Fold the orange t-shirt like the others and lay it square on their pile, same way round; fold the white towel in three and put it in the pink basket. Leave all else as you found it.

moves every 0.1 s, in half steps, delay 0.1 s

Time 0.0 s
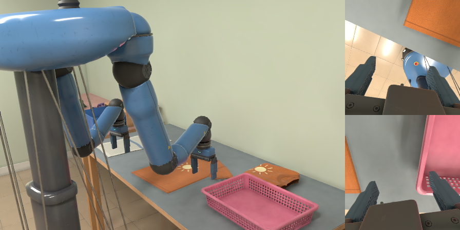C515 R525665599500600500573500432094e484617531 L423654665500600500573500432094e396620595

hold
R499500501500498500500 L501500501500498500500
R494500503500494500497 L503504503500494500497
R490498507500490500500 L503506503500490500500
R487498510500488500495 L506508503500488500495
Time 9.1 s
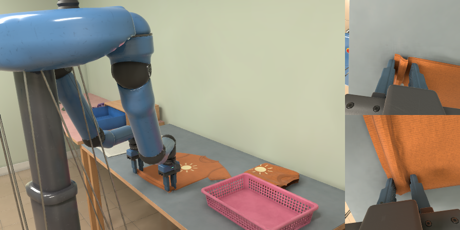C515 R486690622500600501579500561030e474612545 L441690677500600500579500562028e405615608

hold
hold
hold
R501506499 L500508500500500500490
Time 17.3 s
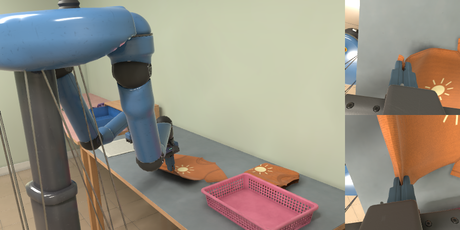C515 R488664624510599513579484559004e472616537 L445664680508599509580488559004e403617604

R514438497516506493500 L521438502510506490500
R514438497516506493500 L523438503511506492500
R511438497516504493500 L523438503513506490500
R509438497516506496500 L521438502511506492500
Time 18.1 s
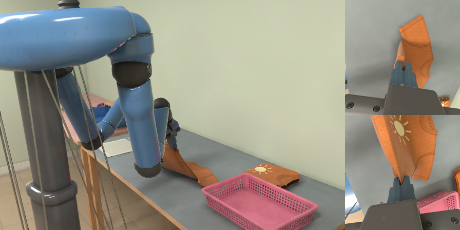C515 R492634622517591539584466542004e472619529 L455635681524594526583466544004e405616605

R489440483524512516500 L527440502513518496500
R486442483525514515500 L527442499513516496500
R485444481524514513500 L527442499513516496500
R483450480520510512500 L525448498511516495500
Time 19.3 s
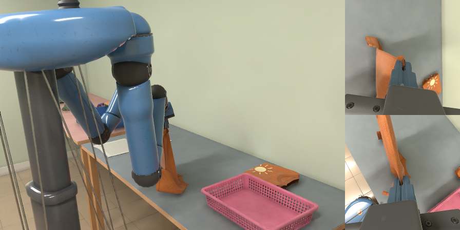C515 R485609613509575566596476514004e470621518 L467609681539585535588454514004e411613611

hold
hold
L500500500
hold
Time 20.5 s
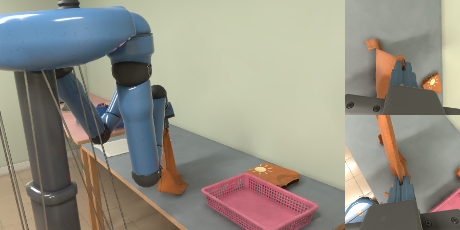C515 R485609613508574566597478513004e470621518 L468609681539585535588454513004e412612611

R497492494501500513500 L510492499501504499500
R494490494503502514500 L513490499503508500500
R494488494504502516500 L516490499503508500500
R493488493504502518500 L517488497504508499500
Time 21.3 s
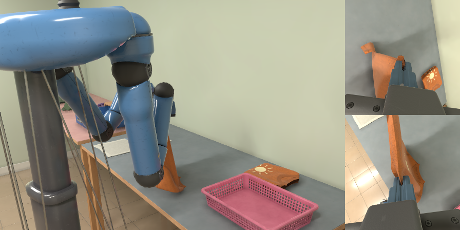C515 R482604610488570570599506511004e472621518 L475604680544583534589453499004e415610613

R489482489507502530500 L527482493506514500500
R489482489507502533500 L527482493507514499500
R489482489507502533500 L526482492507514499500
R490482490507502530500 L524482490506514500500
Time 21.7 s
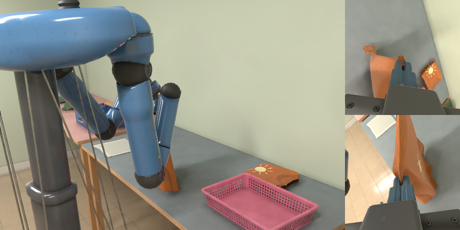C515 R480600608475564573596526510004e473622516 L481601678547581534588453489004e418609614

R490482490507502530500 L526482489506514500500
R489484491507502533500 L526484489506514497500
R489484491507502533500 L523484486506514497500
R490484490505504531500 L521484485506514500500
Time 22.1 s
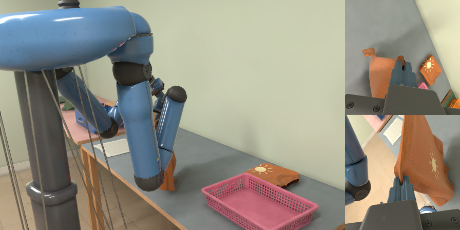C515 R478597606463553576588547510004e473622512 L486597676552580531586453478004e420608615

R490484490504502530500 L521484485507514502500
R489486491502502525500 L522486482507512499500
R489486491498502521500 L520486481507512499500
R489486491495500521500 L520486481506512500500
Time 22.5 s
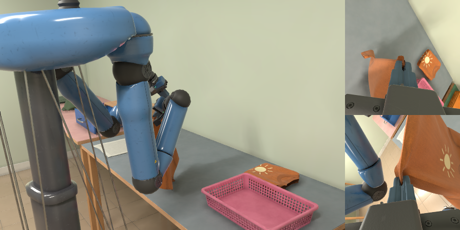C515 R476594604455543578576564510004e471622508 L491594672555578530583455467004e423607615

R487486493494500520500 L520486481506514500500
R487486493494500520500 L520488481506514500500
R487486493495500521500 L520486481506512500500
R489486494495500521500 L522486479507512499500
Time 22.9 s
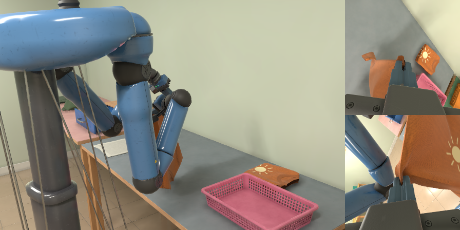C515 R473590603448538576564576506004e471622509 L496591668557577528579457456004e426606614

R489488494494500520500 L522486479507512499500
R489488494494500520500 L520488478506512500500
R487488496495502521500 L520488478506514500500
R487488496495502521500 L522488479506514500500
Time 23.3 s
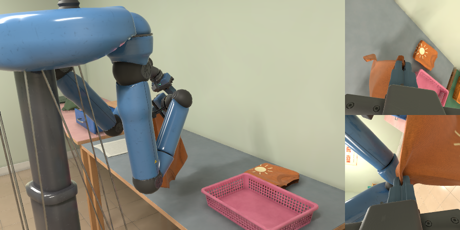C515 R470588601443533575552585502004e471622508 L501588663560576526574459447004e428605613

R486488494494500520500 L522488479506512500500
R487488496494500520500 L520490478504512499500
R487490496495500518500 L519490479504512499500
R489492497496500515500 L519490482506510500500
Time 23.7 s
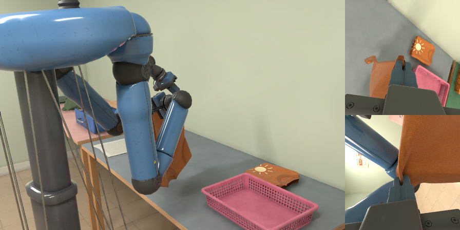C515 R468585601439527574539592498004e471623507 L505586658563574523569461439004e430604612

R489492497496500515500 L516492482506508500500
R492492497497500514500 L514492483504508499500
R493492498498500513500 L512494486504508499500
R493494498497502511500 L511494489503506500500
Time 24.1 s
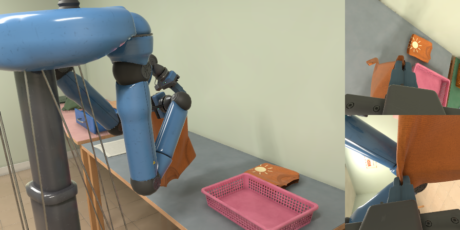C515 R466584600436523574530595496004e470623506 L508584655564574522565463434004e432604611

R493496498497502508500 L510496490503506500500
R496498499498500507500 L506496492
R499498499 L504498493500502500500
R499498499500500503500 L503498497500502500500
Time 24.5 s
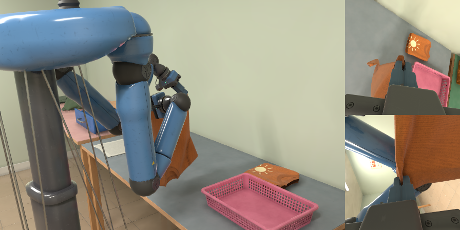C515 R465583600436521574525597494004e469623505 L510584653565573521563464431004e433603611

hold
hold
hold
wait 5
B501502499
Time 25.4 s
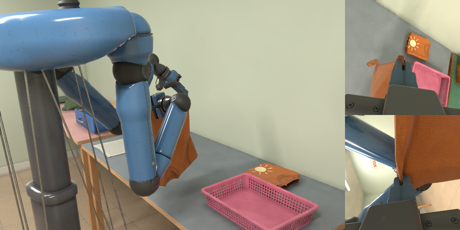C515 R465583600436520574524597494004e469623505 L510583653565573520562464430004e433603611

B503507498
B506515496
B509522494
B512529492
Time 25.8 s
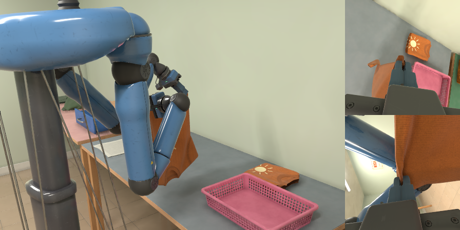C515 R464583602436520574524597494004e468623508 L510583655565573520562465430004e432603613

B514534491
B516540490
B519545488
B521550486
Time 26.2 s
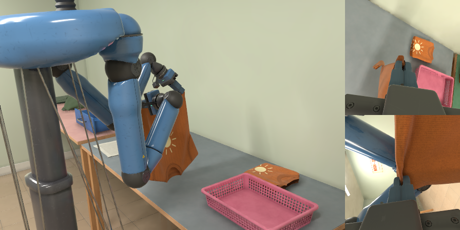C515 R458583620439520576524597493004e458623525 L506583671566573518559464428004e427603632

B523554485
B524557484
B525560483
B526562483
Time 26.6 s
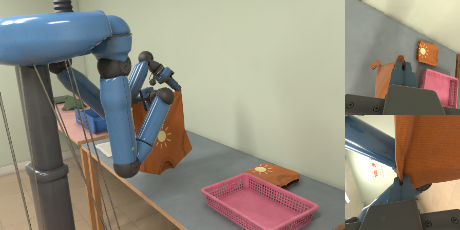C515 R452583639442520579523597492004e450623542 L502583688566573515556464425004e422603650

B527564483
B528566482
B528566481
B527565482
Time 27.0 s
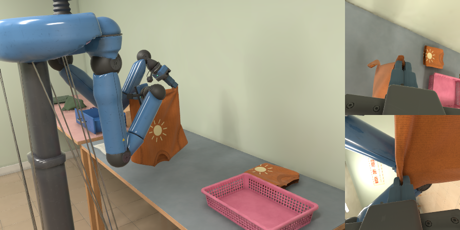C515 R445583669447520582523597491004e436623575 L498583715567573511551464422004e416603684

L500500500 B527563483
B526561483
B525559484
B523556485
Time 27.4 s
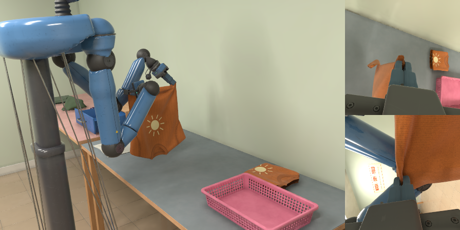C515 R441583692451520585522597490004e429623594 L496584735568573507548464420004e413603705

B521552486
B519546487
B517541488
B515537490
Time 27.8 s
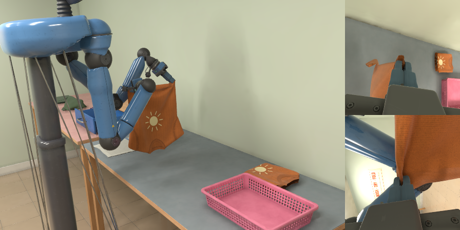C515 R438583714455520587522597489004e420623621 L495584755568573504544464418004e410603732

B513531491
B510524493
B507517495
B504511497
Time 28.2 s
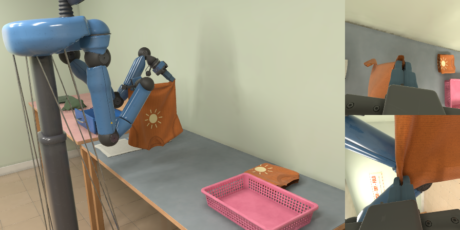C515 R437583725457520588522597488004e417623632 L495584765568573503542464417004e409603743

R500498493500500500500
hold
hold
hold
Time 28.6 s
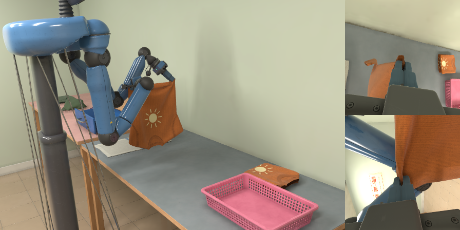C515 R437583725457521588522597488004e417623633 L495583764568573503542464417004e409603744

hold
hold
hold
hold
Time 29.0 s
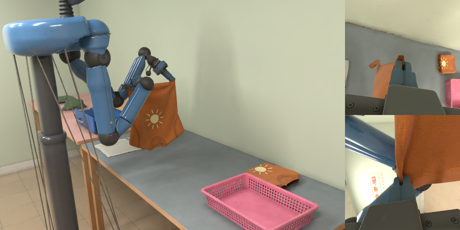C515 R437583725457521588522597488004e417623632 L495584765568573503542464417004e409603744

hold
hold
hold
hold
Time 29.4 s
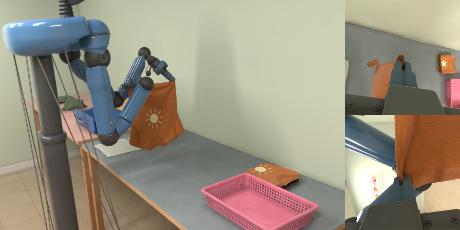C515 R437583725457520588522597488004e417623633 L495583764568573503542464417004e409603744

hold
hold
hold
hold
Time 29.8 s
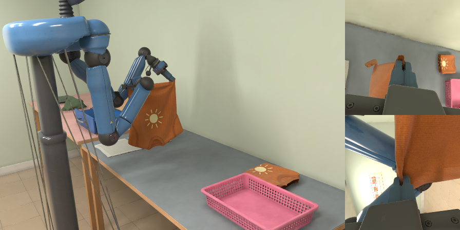C515 R437583725457521588522597488004e417623633 L495584765568573503542464417004e409603744

hold
hold
hold
hold
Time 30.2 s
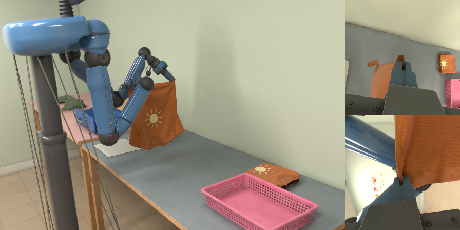C515 R437583725457521588522597488004e417623633 L495584764568573503542464417004e409603744

hold
hold
hold
hold
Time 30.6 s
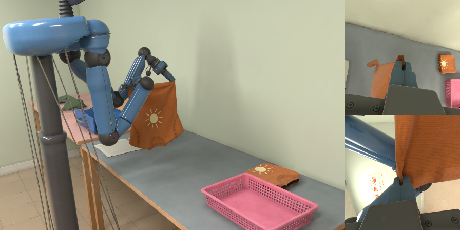C515 R437583725457521588522597488004e417623633 L495584764568573503542464417004e409603744

hold
hold
hold
hold
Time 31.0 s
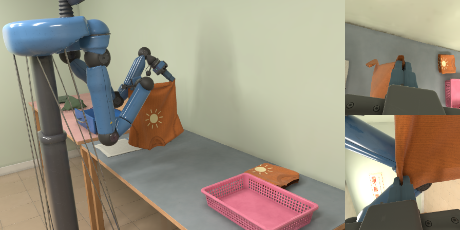C515 R437583725457521588522597488004e417623633 L495584765568573503542464417004e409603744

hold
hold
hold
hold
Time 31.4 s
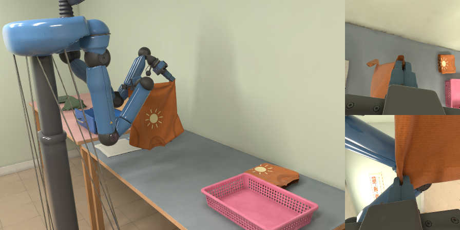C515 R437583725457521588522597488004e417623633 L495584764568573503542464417004e409603744

hold
hold
hold
hold
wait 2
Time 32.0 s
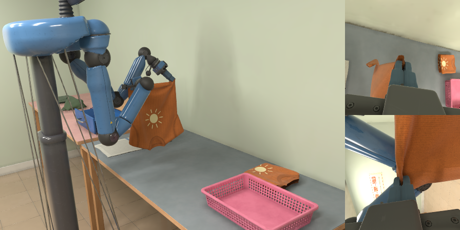C515 R437583725457521588522597488004e417623633 L495584764568573503542464417004e409603744

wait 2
R502506497498500499500 L502506497
R504512493496500500500 L504512493502500501500
R506520490494500499500 L506518490502500504500
R507526488492498498500 L508524486502500504500
R510534483488498497500 L511532481504498505500
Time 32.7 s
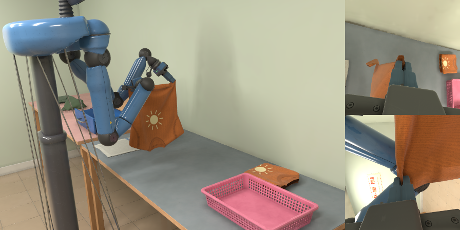C515 R438586724457523587523596485004e416623632 L496586763567574503543465416004e409604742

R512538479486500496500 L513538478505498508500
R514540476488500497500 L516540473504500509500
R515542474488500497500 L517540471503500511500
R517540475488500497500 L517538471504500512500
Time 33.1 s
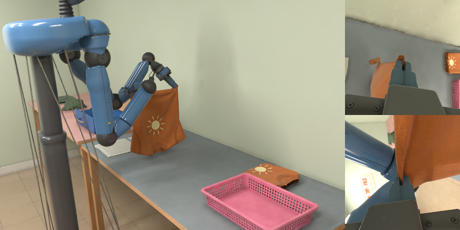C515 R441595719457533584525594476004e414623630 L499595758562578506545471416004e409605737

R517540475488500497500 L520538470504500512500
R516538473488500497500 L520538470504498512500
R517538471488500497500 L518538469504498512500
R517538471488498497500 L518538469504500512500
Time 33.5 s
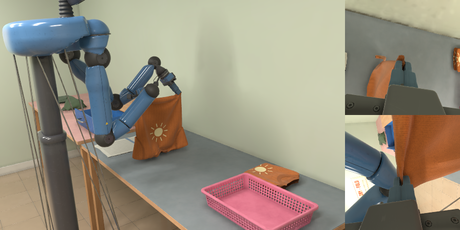C515 R445604713458541581527591468004e413623629 L504604751554584509548478415004e411604732

R517538471489498496500 L518538469503500514500
R519538472487500495500 L518536469502498513500
R520538470489500496500 L519536467502498513500
R518536469489500496500 L518536469502500513500
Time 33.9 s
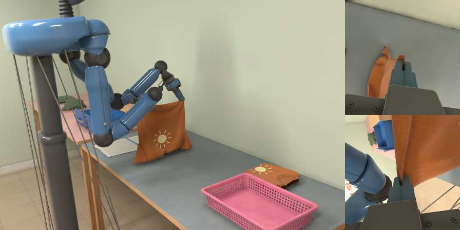C515 R449612707459549577530587461004e412623629 L508612744546588512551485415004e414602729

R517536471490500494500 L517534471502500513500
R516530477491500495500 L516528477501500510500
R514524480492500498500 L512524479502500508500
R509518485494500499500 L508516486501498505500
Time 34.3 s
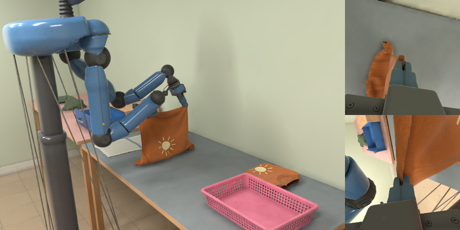C515 R453619701460555574533584456004e411623629 L511619739538592513552490415004e417600726

R506512490497500498500 L506512490
R503506495 L503506495499500502500
hold
hold
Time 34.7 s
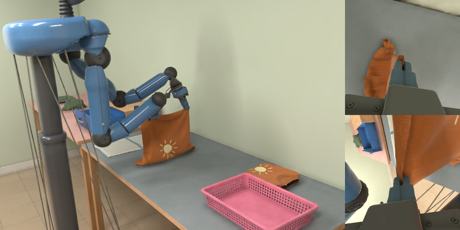C515 R454622699461557572533582454004e411623629 L513622737535593513553492416004e419599725

hold
hold
hold
hold
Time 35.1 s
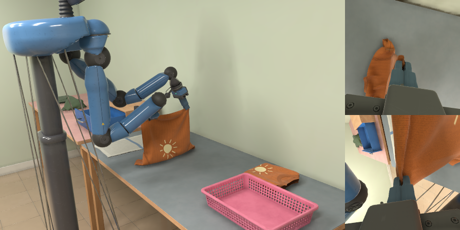C515 R454622699461557572533582453004e411623629 L513622737535593513553492416004e419599725

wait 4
B500495500
B500485501
L502500497502500501500 B501474501
L505500491 B501464501
